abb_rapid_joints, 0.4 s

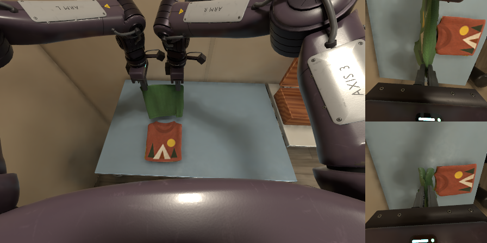R joints 109 -1 -123 64 -67 31 69, 571 -3 1050, 0 0 -100, -100 5 0, 7. L joints 109 19 -121 75 -71 23 52, 578 139 1051, 0 0 -100, -100 5 0, 6. Torso joints 822. Base. Camera 125 -2 1516, 50 -2 -86, -5 -100 0
T_ROB_R: MoveAbsJ [108.7,-1.3,-122.6,64.4,-67.5,30.7,69.2], vmax, fine, tool0;
T_ROB_R: g_MoveTo 6.8;
T_ROB_L: MoveAbsJ [109.0,19.4,-120.5,74.9,-71.4,23.1,51.6], vmax, fine, tool0;
T_ROB_L: g_MoveTo 5.7;
Set_torso [822.2];
Set_base [0.0,0.0,0.0];

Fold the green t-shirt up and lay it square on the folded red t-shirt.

T_ROB_R: MoveAbsJ [106.3,-1.0,-122.7,64.8,-65.9,28.3,69.7], vmax, fine, tool0;
T_ROB_R: g_MoveTo 4.4;
T_ROB_L: MoveAbsJ [106.5,19.7,-120.7,75.2,-69.7,21.0,52.6], vmax, fine, tool0;
T_ROB_L: g_MoveTo 4.1;
Set_base [0.0,-0.2,0.0];
